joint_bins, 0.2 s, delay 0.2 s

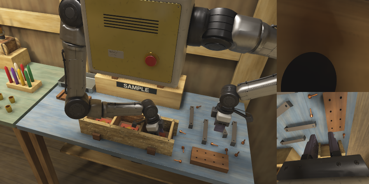R joints 46 78 -122 136 17 -56 -4, 130 -345 188, 1 0 -100, -100 -1 -1, 27. L joints -14 8 -59 96 3 -65 147, 121 -80 45, 0 -34 -94, 100 0 0, 51. Torso joints 632. Base. Camera -639 -188 888, 77 22 -60, 30 -95 2

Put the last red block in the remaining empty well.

124 121 133 124 129 121 150 98 128 128 128 129 129 127 128 165 128 128 128 128
